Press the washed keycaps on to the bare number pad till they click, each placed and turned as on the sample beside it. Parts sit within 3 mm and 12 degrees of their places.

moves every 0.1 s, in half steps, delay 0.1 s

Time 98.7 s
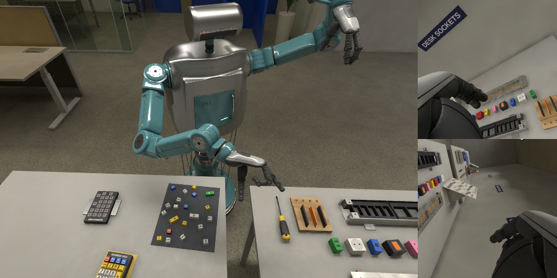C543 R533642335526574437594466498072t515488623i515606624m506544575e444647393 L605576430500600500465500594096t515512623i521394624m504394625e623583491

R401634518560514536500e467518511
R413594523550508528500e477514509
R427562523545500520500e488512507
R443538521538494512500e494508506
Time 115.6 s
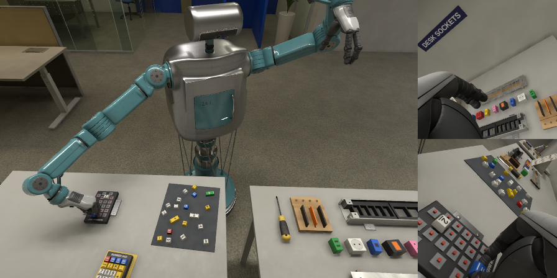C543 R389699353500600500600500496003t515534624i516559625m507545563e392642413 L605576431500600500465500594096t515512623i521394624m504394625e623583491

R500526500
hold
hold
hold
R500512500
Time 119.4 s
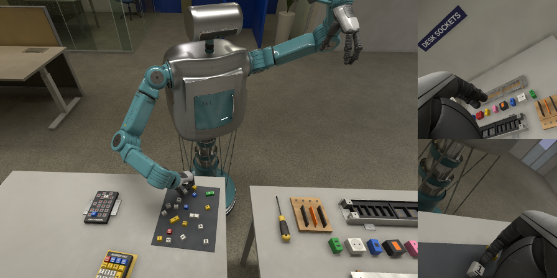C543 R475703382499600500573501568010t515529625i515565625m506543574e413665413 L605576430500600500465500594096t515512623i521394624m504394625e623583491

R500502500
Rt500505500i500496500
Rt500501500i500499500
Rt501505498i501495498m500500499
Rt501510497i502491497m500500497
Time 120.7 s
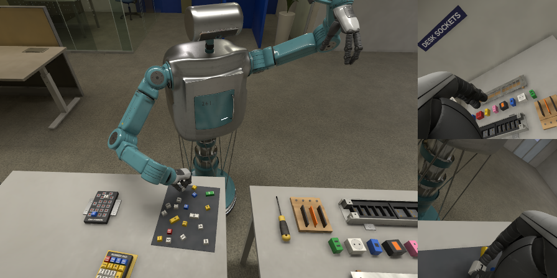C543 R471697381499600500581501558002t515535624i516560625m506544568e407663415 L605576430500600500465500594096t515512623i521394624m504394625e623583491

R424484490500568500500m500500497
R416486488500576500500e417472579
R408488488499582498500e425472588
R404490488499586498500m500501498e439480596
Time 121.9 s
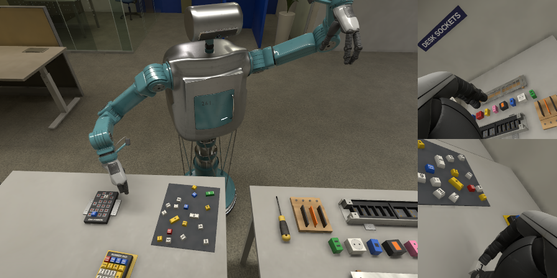C543 R414691373500600500541500409003t515535624i516560625m506545562e383661461 L605576431500600500465500594096t515512623i521394624m504394625e623583491

R440514494501556502500
R452514494501544502500
R474510495500524500500
R492504498500508500500
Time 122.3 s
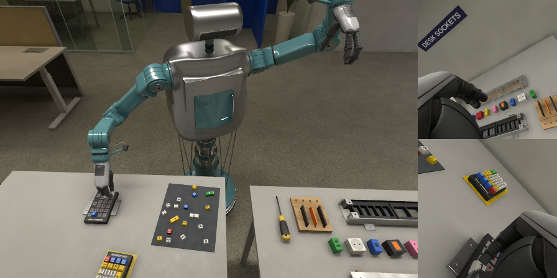C543 R400693372500600500498500400003t515535624i516560625m506545562e387666464 L605576431500600500465500594096t515512623i521394624m504394625e623583491

hold
hold
R501512502500506500500t502513496i501487496
R499520503500510500500t503514495i502486495
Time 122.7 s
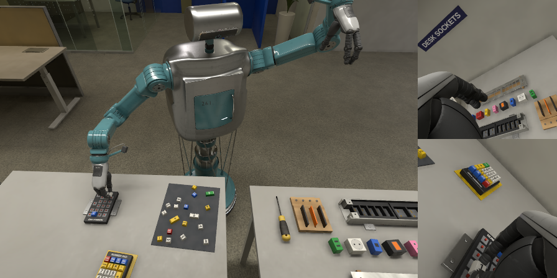C543 R399694372500600500496500400003t515535624i516560625m506545562e387666464 L605576431500600500465500594096t515512623i521394624m504394625e623583491

R499520503t502515495i502485495
R501516502
R500514500
R500512500
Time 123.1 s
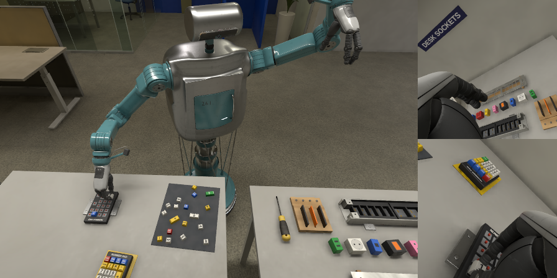C543 R399697372500600500492500400002t516535624i516560625m506545562e389668465 L605576431500600500465500594096t515512623i521394624m504394625e623583491

R500514500
R500518500
R500522500
R498526501
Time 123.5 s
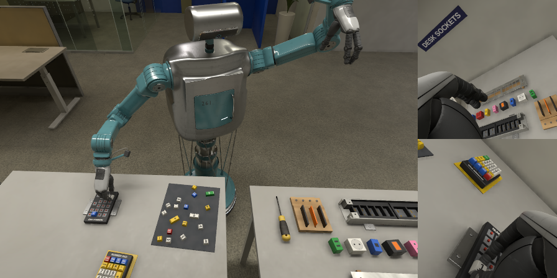C543 R399699372500600499492499400002t516535624i516560625m506545562e389668466 L605576431500600500465500594096t515512623i521394624m504394625e623583491

R498526501
R499524503
hold
hold
R499512503
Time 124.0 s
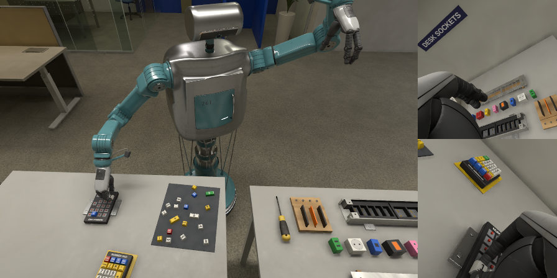C543 R399699372500600498492498400003t516534624i516560625m506545562e390669466 L605576431499600500465500594096t515512623i521394624m504394625e623583491

R499500503t501513496i502489496
R500494500t500504499i500496499
R501490502t500499500i500501500
R501476502t500498500
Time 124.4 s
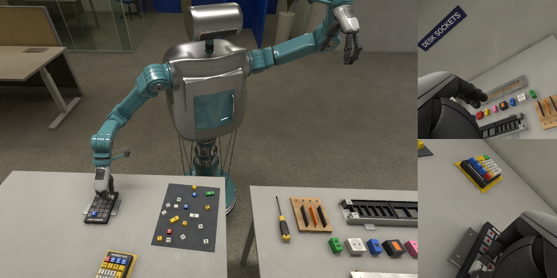C543 R399699372500600500492500400003t516535624i516560625m506545562e389668465 L604576430500600500465500594096t515512623i521394624m504394625e623583491

R504464500t500497500i500501500
R529466490500490500500t500495500i500503500m500500502
R559476481500478500500m500499505
R588486475500468500500m500497506
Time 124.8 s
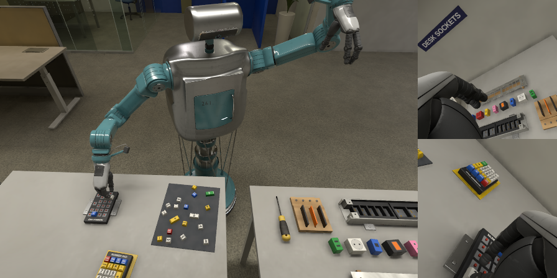C543 R402693371500600500494500400007t515532624i516562625m506545563e388666463 L604576431500600500465500594096t515512623i521394624m504394625e623583491

R610494468500460500500m500499506
R623502463500454500500m500500504
R628510460500452500500m500501504
R624516462500454500500m500501503e528502420
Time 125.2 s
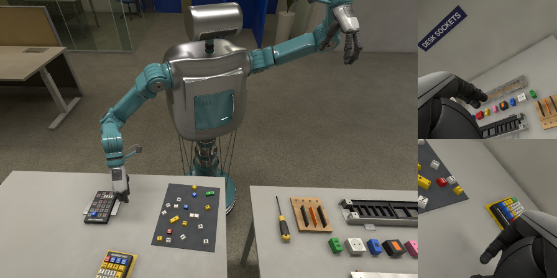C543 R423691365499600500522500402009t515529624i516564625m507543570e387664450 L605576431500600500465500594096t515512623i521394624m504394625e623583491

R615522465499456498500m500500502e540512427
R597526471501462497500m500500502e543516443
R574528479501472497500
R542518488499484498500
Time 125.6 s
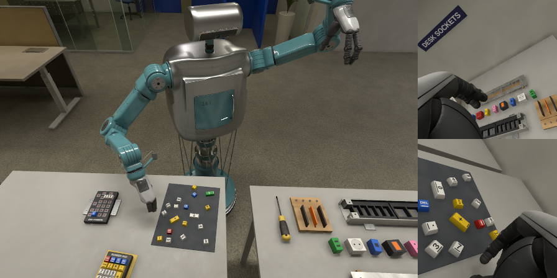C543 R447696358499600500551501414009t515529624i516564625m507543573e394666434 L605576431500600500465500594096t515512623i521394624m504394625e623583491

hold
R502500499
R500500500
R503502501
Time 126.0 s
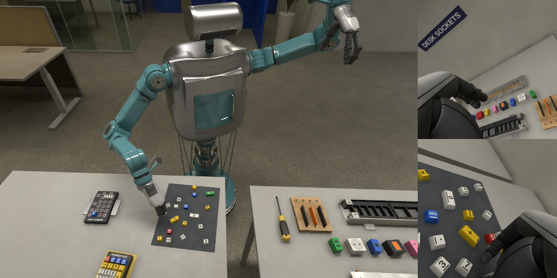C543 R453698356499600500557500418009t515529624i516564625m507543574e397667431 L604576431500600500465500594096t515512623i521394624m504394625e623583491

R513508502500498500500
R521514504500496500500
R515518502
R505522501
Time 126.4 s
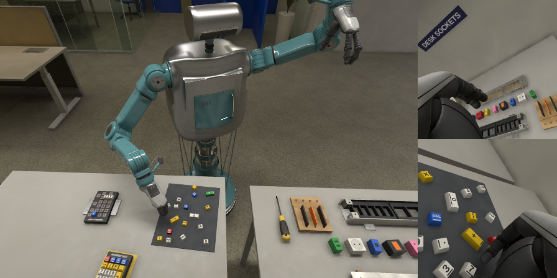C543 R455699356499600500558500419009t515529624i516564625m507543574e398668431 L605576431500600500465500594096t515512623i521394624m504394625e623583491

R500518500
R500514500t500502500i500498500
Rt500504500i500496500
Ri500495500
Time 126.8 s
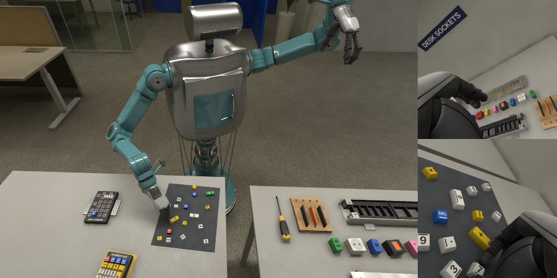C543 R456703357500600500559500419009t515530624i516564625m507543574e399669432 L605576431500600500465500594096t515512623i521394624m504394625e623583491

Rt499504500i500495500
Rt500499500i500499500
Rt501504499i501496499m500500499
Rt501509497i501491497m500500497
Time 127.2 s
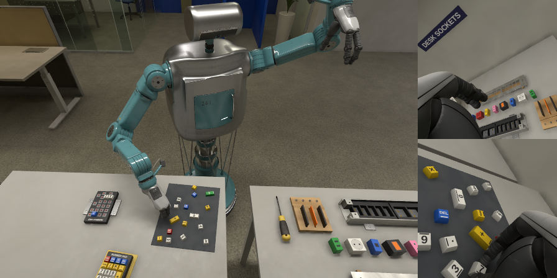C543 R456703357500600500559500419005t515532624i515560626m507543574e399669432 L605576431500600500465500594096t515512623i521394624m504394625e623583491

Rt501512496i502489496
R500498500m500500497
R500486500t501511497i502489496m500500497
R496472500m500500497
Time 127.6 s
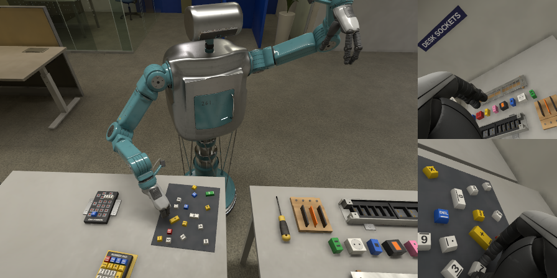C543 R456703357499600500559500419003t516534624i516559625m507544570e399669432 L605576431500600500465500594096t515512623i521394624m504394625e623583491

R472460503500510500500m500500497
R440454506500520500500m500500497
R409462509500530500500
R387472510500538500500m500500497
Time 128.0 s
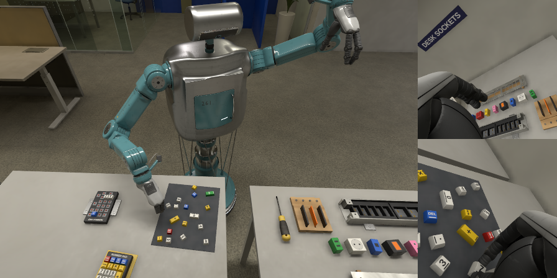C543 R450696357499600500553500415003t516534624i516559625m507544567e395666433 L605576430500600500465500594096t515512623i521394624m504394625e623583491

R372482513500544500500e462488561
R366488514500546500500e474498565
R367498513500544500500m500501498
R375504513501542502500
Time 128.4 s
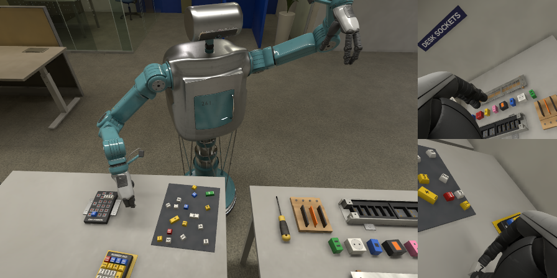C543 R420691360500600499521499402003t516534624i516559625m507544564e386663449 L605576431499600500465500594096t515512623i521394624m504394625e623583491

R394514511501536502500
R420518507501528502500
R455514504501516502500
hold
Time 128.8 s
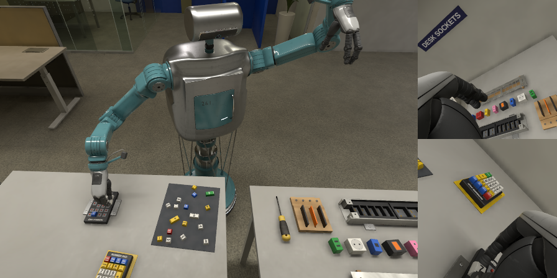C543 R400693362500600500497500400003t516534624i516559625m507545563e386664455 L605576431500600500465500594096t515512623i521394624m504394625e623583491

hold
hold
hold
R499510498500502500500t502513496i502488496
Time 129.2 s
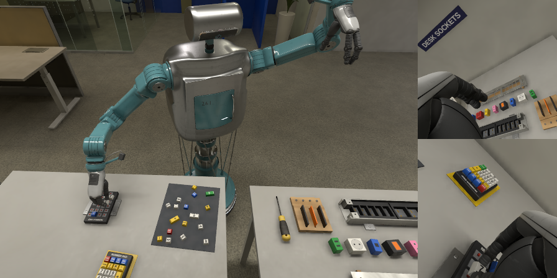C543 R399694362500600500496500400003t516534624i516559625m507545563e386664455 L605576431500600500465500594096t515512623i521394624m504394625e623583491

R499518498500504500500t502515495i502486495
R500520500500504500500
R500516500
R500512500
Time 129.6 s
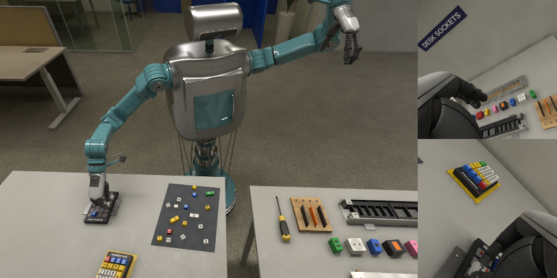C543 R399696362500600500494500400003t516534624i516559625m507545563e387665455 L605576431500600500465500594096t515512623i521394624m504394625e623583491

R500512500
R500514500
R500518500
R500522500
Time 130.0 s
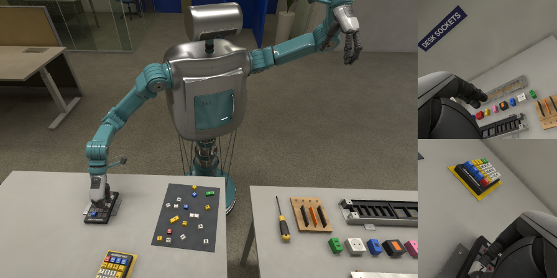C543 R399699362499600500494500400003t516534624i516559625m507545563e387666456 L605576431500600500465500594096t515512623i521394624m504394625e623583491

R500526500
hold
R499524503
hold
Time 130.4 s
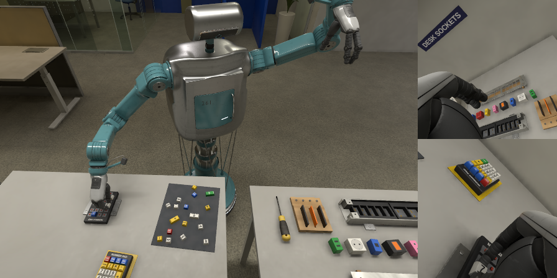C543 R399699362499600499494499400004t515533624i516558625m507545563e388666456 L605576431500600500465500594096t515512623i521394624m504394625e623583491

hold
R499528503t502517494i503484494
R498532501t501518494i503483493
Rt502519494i503482493
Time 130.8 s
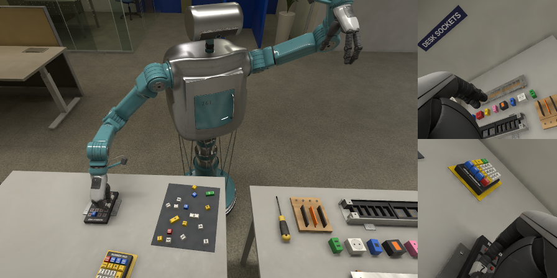C543 R399699362499600499494499400003t515533624i516558625m507545563e388666456 L605576431499600500465500594096t515512623i521394624m504394625e623583491

hold
hold
R499514503
R499498503t501515496i502487496
R500492500t501505499i501495499
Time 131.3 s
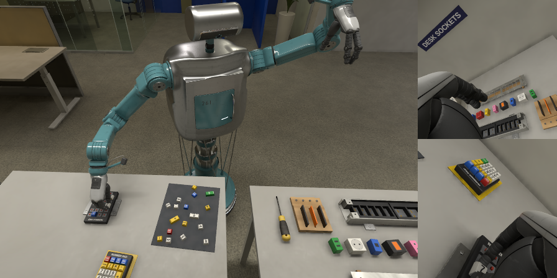C543 R399699362499600500494500400003t515533624i516558625m507545563e387666456 L605576431500600500465500594096t515512623i521394624m504394625e623583491

R501488502t500499500i500500499
R501474502t500498499i500501499
R504464500t500497500i500501500
R524470490500494500500i500504500m500500502
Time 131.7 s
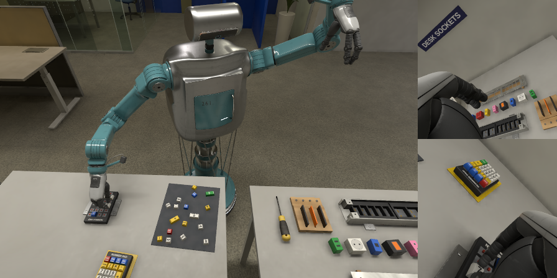C543 R399695362500600500494500400004t515532623i516559624m507545563e386665455 L605576431500600500465500594096t515512623i521394624m504394625e623583491

R552480478500486500500i499504501m500497504
R576488468500478500500t500498500i499504500m500499507
R594492462500474500500m500500504
R608496455500470500500m499500503
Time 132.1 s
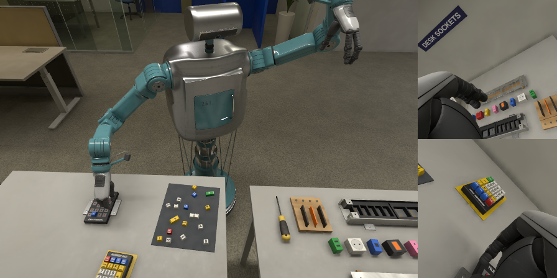C543 R412691357499600500506500400009t515530624i515563625m507543568e387663445 L605576431500600500465500594096t515512623i521394624m504394625e623583491

R618500452499468498500m499500502
R626504449499466498500t500500501
R629506447499464498500m500500502
R628510448499464498500m500500502
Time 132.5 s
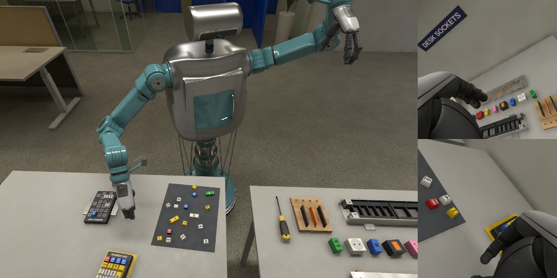C543 R433691348499600500526500403010t515529624i515564625m506543570e392662432 L604576431500600500465500594096t515512623i521394624m504394625e623583491

R624516450499466498500m500500502
R617518454500468500500m500500502
R605520457500472500500m500500502
R584520465499478498500m500501502
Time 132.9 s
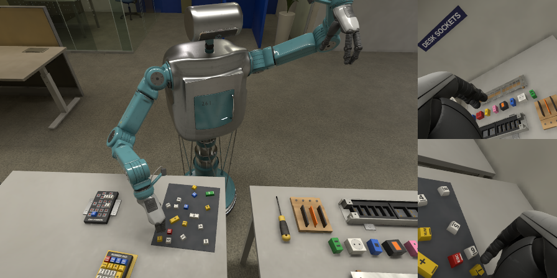C543 R459694337499600500549501413010t515529625i515564625m506543572e409664416 L605576431500600500465500594096t515512623i521394624m504394625e623583491

R564520475499482498500
R537514487499490498500
hold
hold
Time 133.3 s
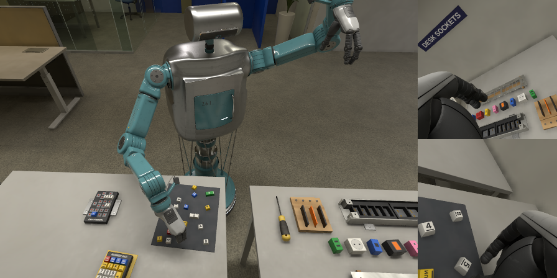C543 R473698332499600500560501420010t515529625i515564625m506543574e420664409 L605576431500600500465500594096t515512623i521394624m504394625e623583491

R500500500
R503502501
R512508504500498500500
R520514506500496500500
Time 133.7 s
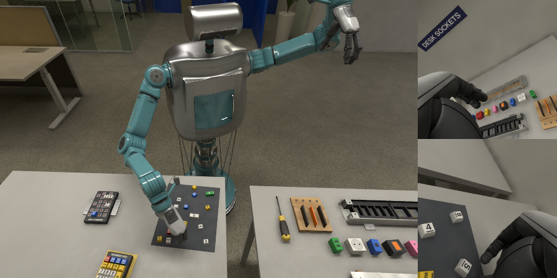C543 R474698332500600500560500420010t515529625i515564625m506543574e421665409 L605576431500600500465500594096t515512623i521394624m504394625e623583491

R516520504500496500500
R505522501
R500518500
R500512500t500504500i500499501
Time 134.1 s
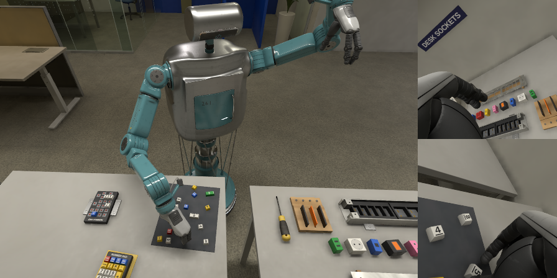C543 R477702333499600500562500421010t515529625i515564625m506543574e422666410 L605576431500600500465500594096t515512623i521394624m504394625e623583491

Rt500506500i500497501
R500504500t500506499i501496500
Rt500506500i501493500
Rt500502499i500497499
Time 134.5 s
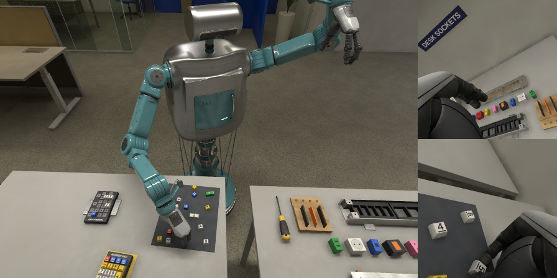C543 R476703333500600500562500421004t515534625i515562626m506544574e422666410 L605576431500600500465500594096t515512623i521394624m504394625e623583491

Rt501506498i501493498m500500499
Rt501510496i502490496m500500497
Rt501513496i502488496
R500498500m500500497
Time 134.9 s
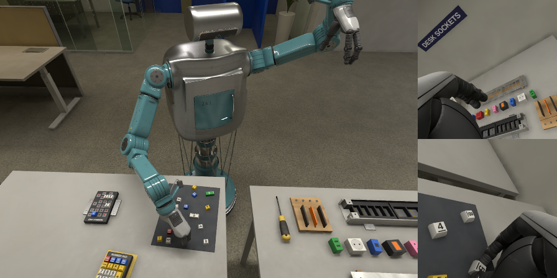C543 R476703333500600500562500421002t515535624i516560625m506544572e422666410 L605576431500600500465500594096t515512623i521394624m504394625e623583491

R501486502m500500497
R497472502m500500497
R477462509500494500500
R453460519500486500500m500500497
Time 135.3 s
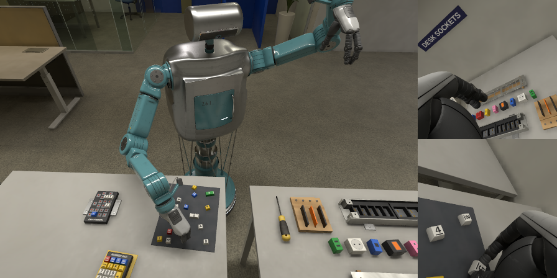C543 R476700333500600500562500422002t515535624i516560625m506544569e421666410 L605576431500600500465500594096t515512623i521394624m504394625e623583491

R431470528500478500500
R416480535500474500500e431486528
R401484541502470499500m500500497e424480537
R392484545502466499500e420472542
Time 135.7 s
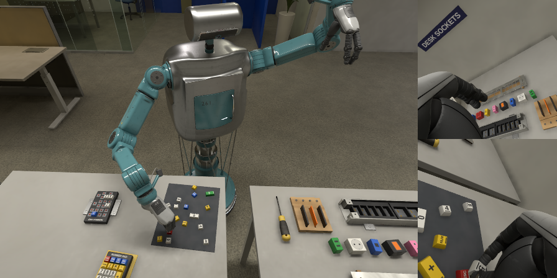C543 R460694340500600499574500433002t515535624i516560625m507544566e409662413 L605576431500600500465500594096t515512623i521394624m504394625e623583491

R382486548500464500500
R379490551501462502500t502512496m500501498
R377494552503462501500
R377498552503462501500
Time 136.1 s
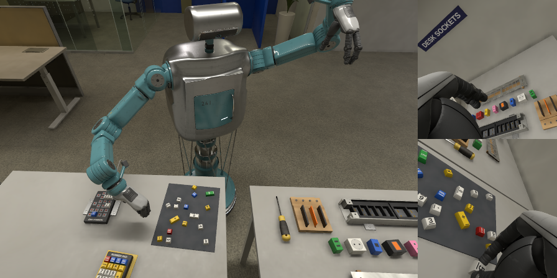C543 R435691350499600499589500455002t515535624i516560625m507545563e392655423 L604576431500600500465500594096t515512623i521394624m504394625e623583491

R379500551503464501500
R384504547500466500500
R393508544500468500500
R405510539503472501500
